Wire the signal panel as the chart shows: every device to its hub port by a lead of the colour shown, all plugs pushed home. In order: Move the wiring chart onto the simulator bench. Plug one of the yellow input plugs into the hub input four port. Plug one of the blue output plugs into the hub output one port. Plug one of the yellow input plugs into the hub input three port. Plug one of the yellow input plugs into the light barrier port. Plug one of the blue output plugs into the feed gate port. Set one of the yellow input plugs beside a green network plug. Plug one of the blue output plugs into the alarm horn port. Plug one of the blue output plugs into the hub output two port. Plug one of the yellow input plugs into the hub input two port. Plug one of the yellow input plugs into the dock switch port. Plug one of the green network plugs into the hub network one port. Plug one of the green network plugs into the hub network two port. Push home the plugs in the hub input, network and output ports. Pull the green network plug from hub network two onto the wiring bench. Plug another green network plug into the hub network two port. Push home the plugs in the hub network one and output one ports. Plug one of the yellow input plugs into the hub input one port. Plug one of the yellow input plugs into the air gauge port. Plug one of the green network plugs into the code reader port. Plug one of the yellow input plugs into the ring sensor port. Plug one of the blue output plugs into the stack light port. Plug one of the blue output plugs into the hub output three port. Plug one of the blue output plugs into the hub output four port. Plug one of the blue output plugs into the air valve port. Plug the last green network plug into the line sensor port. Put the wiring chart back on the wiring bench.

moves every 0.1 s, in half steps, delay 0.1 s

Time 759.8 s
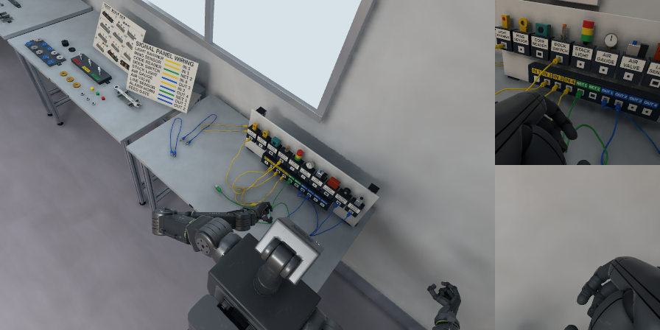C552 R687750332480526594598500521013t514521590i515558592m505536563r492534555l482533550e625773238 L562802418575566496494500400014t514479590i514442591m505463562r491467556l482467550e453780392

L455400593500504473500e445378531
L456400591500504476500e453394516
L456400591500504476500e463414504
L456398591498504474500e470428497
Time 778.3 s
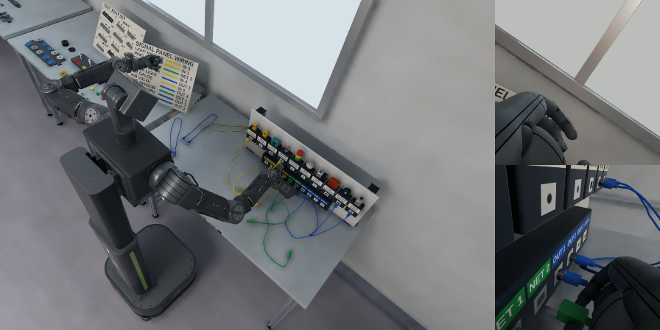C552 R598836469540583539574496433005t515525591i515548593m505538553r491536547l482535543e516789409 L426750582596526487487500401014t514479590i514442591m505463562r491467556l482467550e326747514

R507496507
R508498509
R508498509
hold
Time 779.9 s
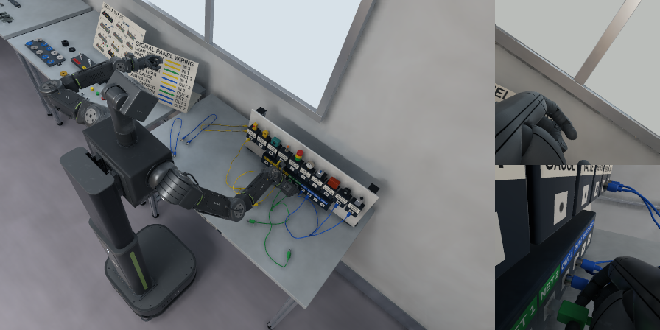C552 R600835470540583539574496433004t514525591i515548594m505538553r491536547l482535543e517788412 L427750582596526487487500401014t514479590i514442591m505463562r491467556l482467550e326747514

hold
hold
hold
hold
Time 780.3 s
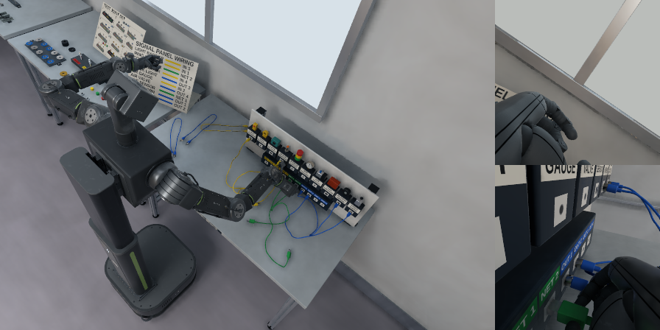C552 R600834471540583538574496433004t514525591i515548594m505538553r491536547l482535543e517788412 L427750582596526487487500401014t514479590i514442591m505463562r491467556l482467550e326747514

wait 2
R498496507500504500500t503514493i503484489
R498494510500506500500t504520489i505479484
R501494513500506500500t505522487i506478482
R502496514
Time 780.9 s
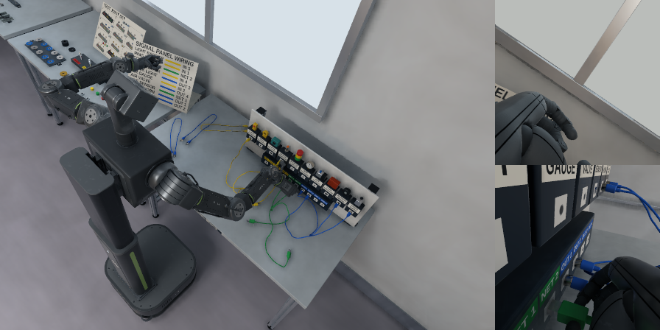C552 R600834471541583538573496431004t513526591i515548594m505538553r491536547l482535543e517788412 L427749581596526487487500401014t514479590i514442591m505463562r491467556l482467550e326747514

R505496517
R506496519
R508496520
R507496523t506521487i506476481
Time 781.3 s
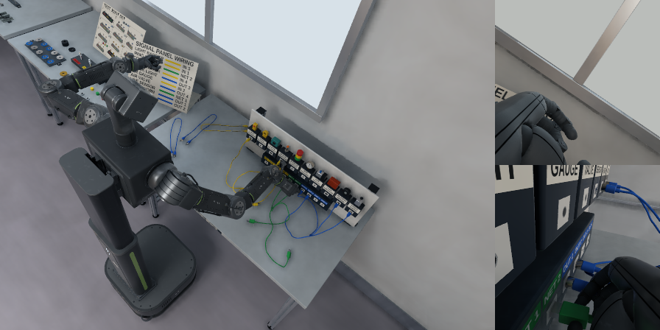C552 R601834471541583537572496431003t512527591i515548594m505538553r491536547l482535543e517787414 L427749581596526487487500401014t514479590i514442591m505463562r491467556l482467550e327747514

R506496522
R507496523
hold
hold
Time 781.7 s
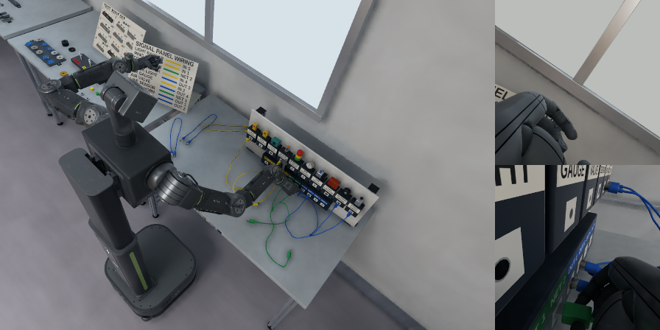C552 R601834472541583537572496431002t509528590i515549595m505538553r491536547l482535543e518786416 L426749581596526487487500401014t514479590i514442591m505463562r491467556l482467550e327747514

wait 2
R501498513
R498498507
R497498503
R494498497t508520489i506475480
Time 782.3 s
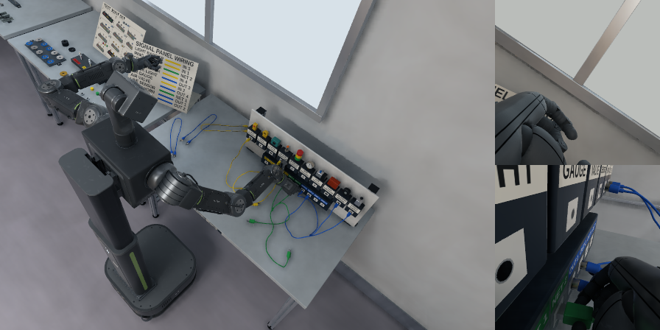C552 R601834472541583538572496431002t509528590i515549595m505538553r491536547l482535543e518786417 L426749581596526487487500401014t514479590i514442591m505463562r491467556l482467550e327747514

Rt507515492i504481485m500500502r500500501l500500501
Rt506504498i502495493m500500505r501497503l501499504
Rt505496501i500505496m500498507r500499505l501498505
Rt505495501i499507497m500499507r500499504l500499505
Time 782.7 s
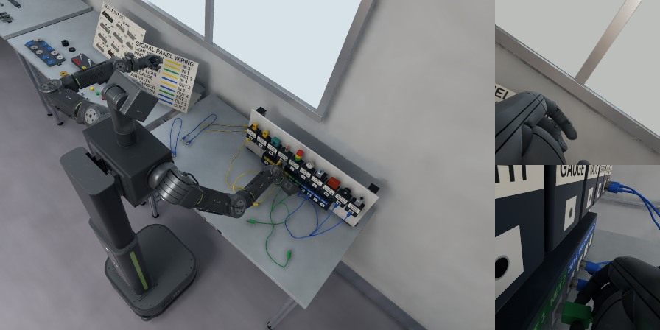C552 R601834472541583537572496431003t510528590i516549594m505537555r492535548l482534544e517786415 L427750582596526487487500401014t514479590i514442591m505463562r491467556l482467550e326747514

Rt505494501i499506498m500499504r500500504
Rt505494501i498505500m500500503r500500503
Rt505493501i498505501m500501503l500500501
Rt506492501r500500502
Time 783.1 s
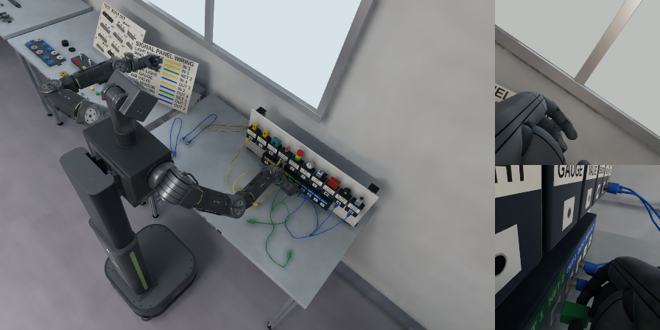C552 R601834472541583537572495431005t512527590i515554590m505536561r492534554l482533549e517787415 L426750582596526487487500401014t514479590i514442591m505463562r491467556l482467550e326747514

hold
Rt506492502
Rt505492501
Ri498504502
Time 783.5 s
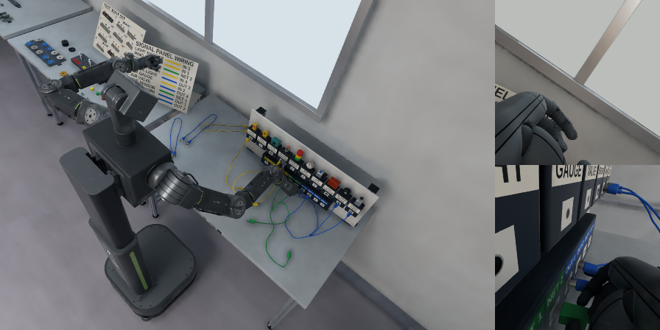C552 R601834471541583537572495431008t515525589i515555590m505537563r492534555l482533549e517787414 L426750582596526487487500401014t514479590i514442591m505463562r491467556l482467550e326747514

Rt504492501
hold
Rt503492502
Rt503491501
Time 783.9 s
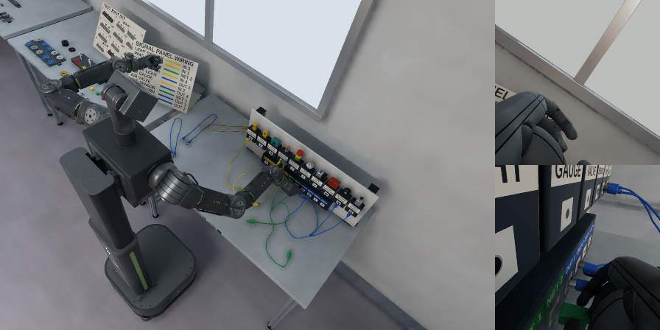C552 R601834471541583537572495431009t515525589i514556591m505537563r492534556l482533549e517787414 L426750582596526487487500401014t514479590i514442591m505463562r491467556l482467550e326747514

R497500503503502500500
R496504498508496500500t502491501
R496508496513492502500t501492502i500500501m500500499
R496510493513490502500t499497502i500496501
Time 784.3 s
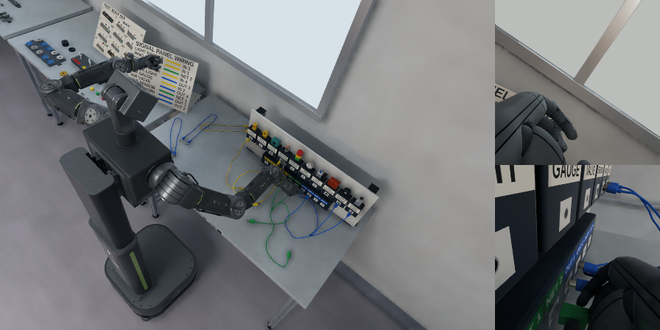C552 R601834471541582539573496431009t516524589i514556591m505537563r492534556l482533549e517787414 L426750582596526487487500401014t514479590i514442591m505463562r491467556l482467550e326747514

Rt498498502
Rt498499501i501495500
Rt499502500i501494499m500500501
Rt500503500i501494499
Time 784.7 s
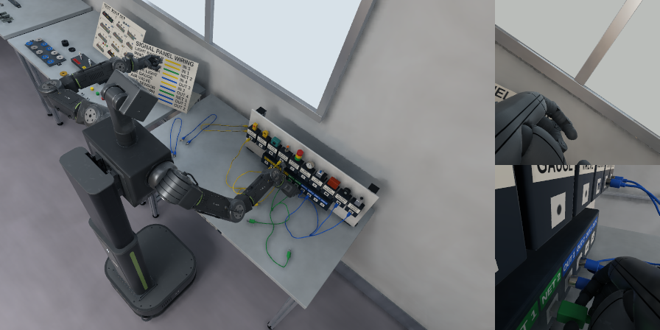C552 R601835471539581544575500434006t515524590i515550592m505537561r492534555l482533549e517788411 L426750582596526487487500401014t514479590i514442591m505463562r491467556l482467550e326747514

R499504499500500500500t500504500i500500499
Rt500503499i501495498m500500501
Rt500507497i501491496m500500498r500500498l501500498
Rt501510495i502488494
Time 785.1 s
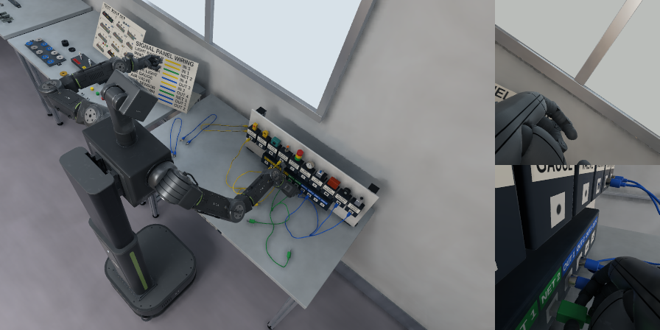C552 R601835471539581544575500434004t515526591i515550592m505537561r492534555l482533549e517788410 L426750582596526487487500401014t514479590i514442591m505463562r491467556l482467550e326747514

Rm500500497r500500497
Rm500500497l500500498
Rr500500498
Rm500500497r500500498l500500498
hold
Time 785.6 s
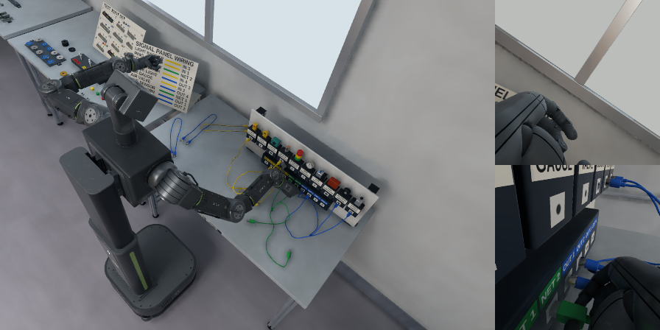C552 R601835471539581544575500434004t515526590i515549592m506537557r492534552l482533546e517788410 L426750582596526487487500401014t514479590i514442591m505463562r491467556l482467550e326747514

Rm500500498r500500498l500501498
Rm500500498r500500498
hold
Rm500501498r500501498l500501498
R499502499499502501500
R496500501496508504500
R491496502493514507500
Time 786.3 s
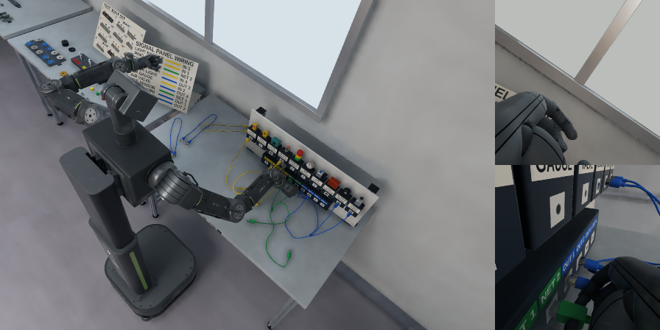C552 R601835471539581544575500434004t515526590i515549592m506538553r492534548l482535543e517788411 L426750582596526487487500401014t514479590i514442591m505463562r491467556l482467550e326747514

Ri502488493r500501499
hold
hold
hold
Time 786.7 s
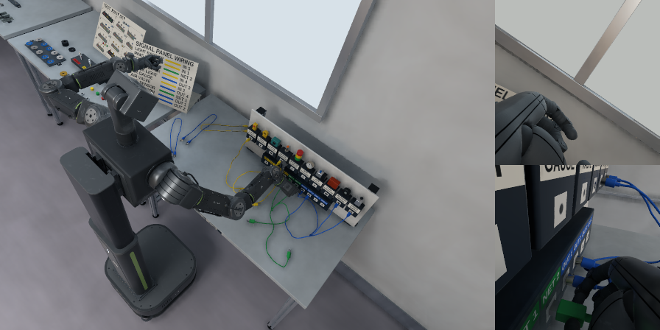C552 R600835471539583539571499430004t515527590i519549593m506538553r492535547l482535543e517787413 L427750582596526487487500401014t514479590i514442591m505463562r491467556l482467550e326747514

hold
R493496507t501512494i498486491r499501500
R491494511500500500500t502518490i499481486m500500501l500500501
R491494511t503519489i501479484
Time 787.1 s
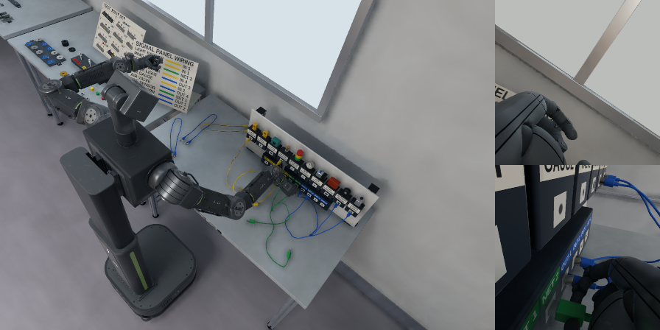C552 R600834471539583539571500429004t515527590i519549593m506538553r492535547l482535542e517787414 L427750582596526487487500401014t514479590i514442591m505463562r491467556l482467550e326747514

R494496511t504519488
R495496513m500500499
R498496515
R499496517
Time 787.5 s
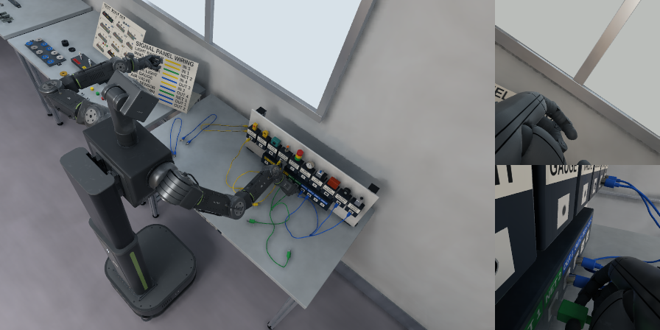C552 R600834472539584539571500429004t514527591i515550593m506538553r491536547l481535543e517787414 L427749581596526487487500401014t514479590i514442591m505463562r491467556l482467550e326747514

R502496520
R505496523
R507498523
hold
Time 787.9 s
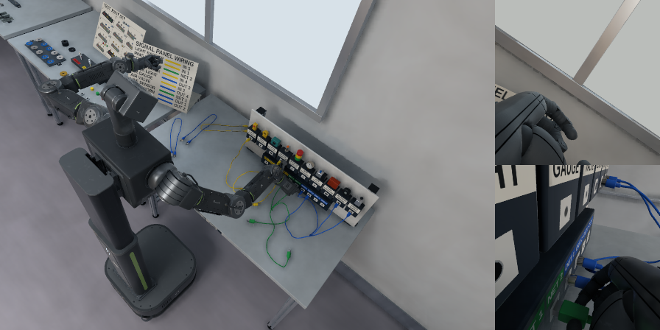C552 R600834472539584539571500429003t513528591i515550593m506538552r491536547l481535543e517786416 L427749581596526487487500401014t514479590i514442591m505463562r491467556l482467550e327747514

hold
hold
hold
R498498513
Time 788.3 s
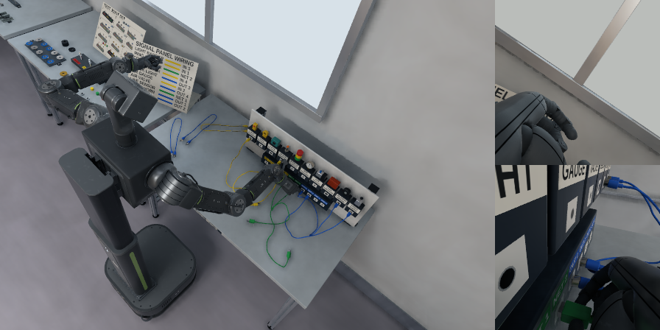C552 R601834473539584539571500429003t512528590i515551594m506538552r491536547l481535543e517786417 L426749581596526487487500401014t514479590i514442591m505463562r491467556l482467550e327747514

R497498506
R496498501
R494498497t504514492i504482488
Rt501505498i501493497e503498492
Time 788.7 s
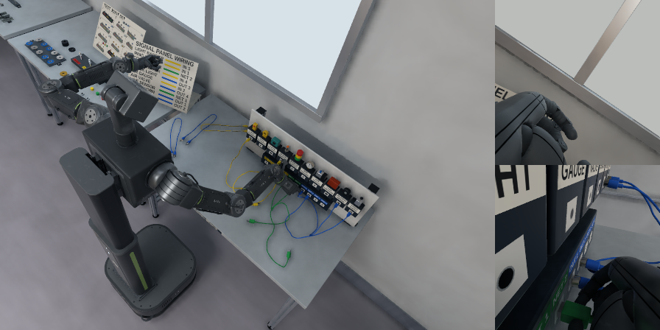C552 R601834473539583539571500429003t512528590i515551594m506538552r491536547l481535543e517786416 L427749582596526487487500401014t514479590i514442591m505463562r491467556l482467550e327747514

Rt500499500i500501500
Rt500498500
Rt500497500i500502500
Rt500496500i500502499
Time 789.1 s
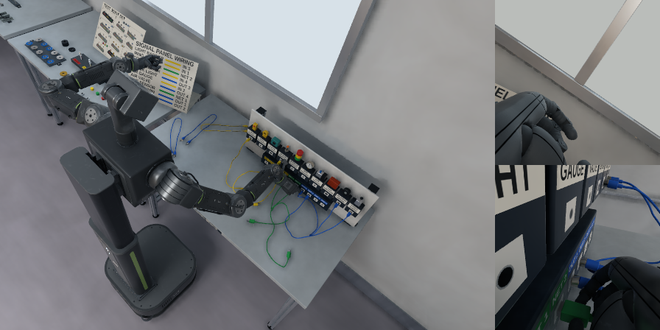C552 R601834473539583539571500429004t512529590i515553594m506538552r491536547l481535543e518786415 L426750582596526487487500401014t514479590i514442591m505463562r491467556l482467550e326747514

Rt500492501i499505499m500500502r500499501l500500501
Rt501491501i499504498m500499505r500499504
Rt502491502i500502499m500498506r500499503l501498503
Rt503490501i500501499m500499506r501498503l500499503
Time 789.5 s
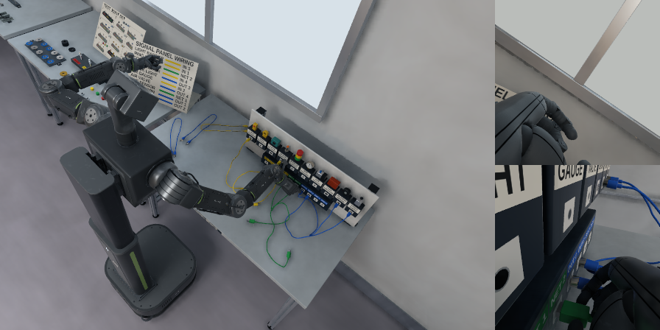C552 R601834472539583539571500429007t512526589i514556592m506537556r491535550l481535544e518786415 L427750582596526487487500401014t514479590i514442591m505463562r491467556l482467550e326747514

Rt503490502m500500505r500499504l501498504
Rl500499503
Rt502490501r500501503l501499502
Rt502490501m500500502r500500502l500500502
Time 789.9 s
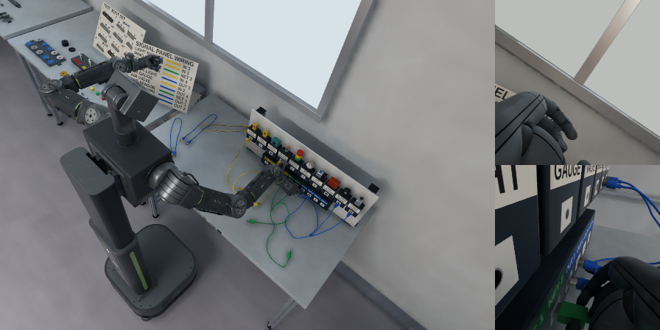C552 R601834472539584539571500429008t514525589i515555591m506536561r491534554l482533549e518786415 L427749582596526487487500401014t514479590i514442591m505463562r491467556l482467550e326747514

Rt502490501
Rt502489502i499502501m499501502
hold
Rt502489501
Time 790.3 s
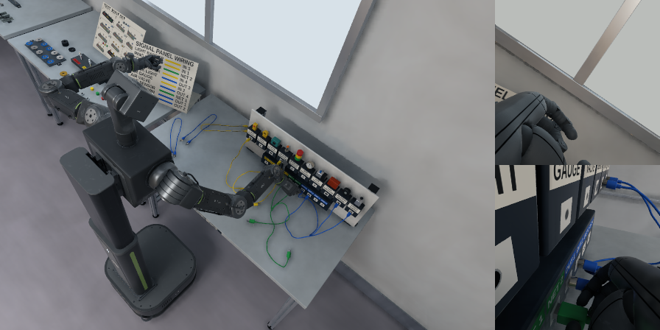C552 R601834472539584539571499429009t514524589i515555591m505536562r492534555l482533550e518786415 L427749582596526487487500401014t514479590i514442591m505463562r491467556l482467550e326747514

Rt502488501
hold
Rt503489501
Rt503490501i499502501
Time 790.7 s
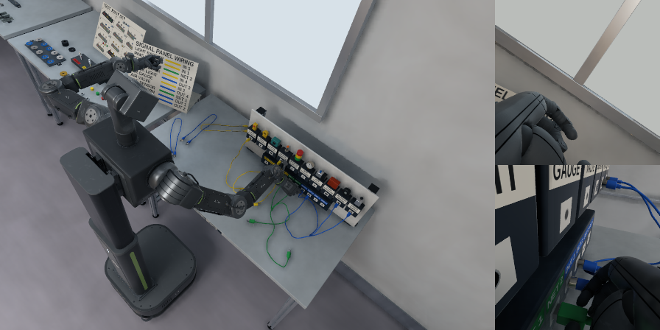C552 R601834472539584539571499429010t515523589i514555591m505537563r492534555l482533550e518786415 L427749582596526487487500401014t514479590i514442591m505463562r491467556l482467550e326747514

Rt503490501
Rt504490501m501500500
hold
Rt504489501
Rt504489501
R494504503503494497500
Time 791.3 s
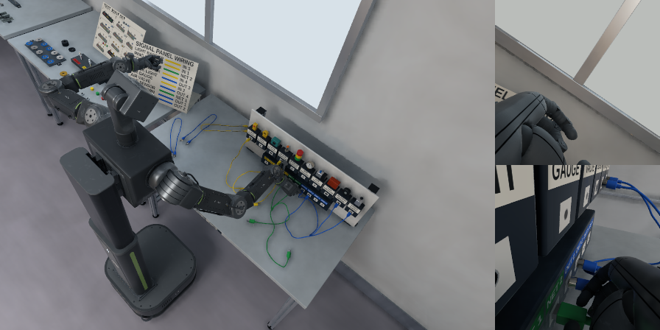C552 R601834471539584539571499430010t516524588i514555592m506537563r492534555l482533550e518786414 L427749581596526487487500401014t514479590i514442591m505463562r491467556l482467550e326747514

R497508500507488493500t500488502i500499500
R496508498507488493500t498492502i501495500
Rt497493502
Rt497495501i501495500
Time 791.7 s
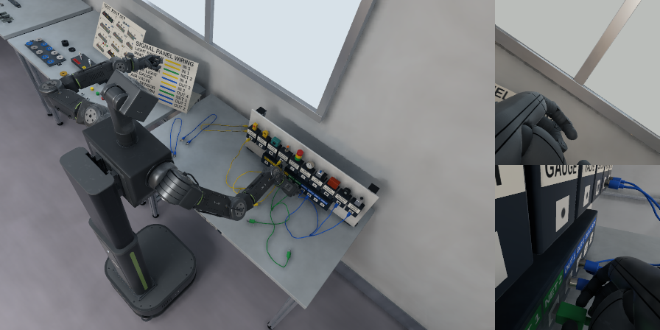C552 R601834471539582542574499433009t517523589i515553592m506537562r492534555l482533550e518787412 L426749582596526487487500401014t514479590i514442591m505463562r491467556l482467550e326747514

Rt497492501i500495500
Ri500495500
Rt498496501i500499499
R494504503t499501500i501496497m499500499r500500499l501500499
